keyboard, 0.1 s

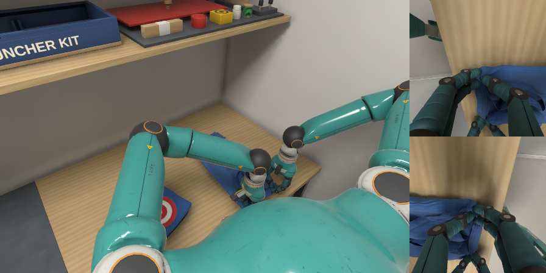R 280 720 571, -6 100 -4, 72 2 -70, 0, tips 0 -14 144, 12 1 146, -12 1 146. L 173 719 487, 5 100 6, -50 -3 87, 0, tips 0 15 144, 12 -2 147, -12 -2 146. Base. Camera 738, 2 65 76, 100 -3 0

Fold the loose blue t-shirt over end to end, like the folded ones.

R> thumb 0 5 -3 index 0 -4 -3 middle 0 -4 -3 L> x1 thumb 0 -8 -6 index 0 6 -4 middle 0 6 -4
